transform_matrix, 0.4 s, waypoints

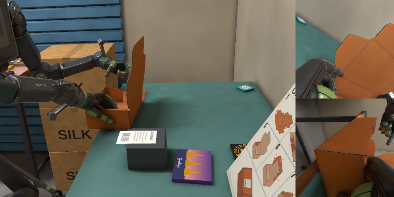R 515 -73 819, 72 2 -69, -7 100 -5, 3, tips 16 37 124, 21 56 126, 3 55 126, -12 53 122, -28 53 109. L 501 201 904, 10 -98 -19, -100 -10 -1, 62, tips 15 6 125, 15 -99 126, 7 -44 74, -10 -40 66, -21 -39 60. Base. Camera 759 -1042 1297, -10 92 -38, 99 9 -5
right matrix: -0.692 -0.071 0.719 0.515 -0.086 0.996 0.016 -0.073 -0.717 -0.051 -0.695 0.819; gripper: 0.003; thumb: 0.016 0.037 0.124; index: 0.021 0.056 0.126; middle: 0.003 0.055 0.126; ring: -0.012 0.053 0.122; little: -0.028 0.053 0.109
left matrix: 0.005 -0.995 0.097 0.501 -0.190 -0.096 -0.977 0.201 0.982 -0.014 -0.190 0.904; gripper: 0.062; thumb: 0.015 0.006 0.125; index: 0.015 -0.099 0.126; middle: 0.007 -0.044 0.074; ring: -0.010 -0.040 0.066; little: -0.021 -0.039 0.060
base: 0.000 0.000 0.000

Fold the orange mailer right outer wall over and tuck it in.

right matrix: -0.689 -0.063 0.722 0.514 -0.082 0.997 0.008 -0.125 -0.720 -0.053 -0.692 0.818; gripper: 0.000; thumb: 0.019 0.065 0.111; index: 0.020 0.042 0.119; middle: 0.004 0.046 0.121; ring: -0.012 0.048 0.119; little: -0.027 0.053 0.109
left matrix: 0.004 -0.995 0.098 0.501 -0.185 -0.097 -0.978 0.202 0.983 -0.014 -0.185 0.904; gripper: 0.061; thumb: 0.014 0.006 0.125; index: 0.015 -0.100 0.125
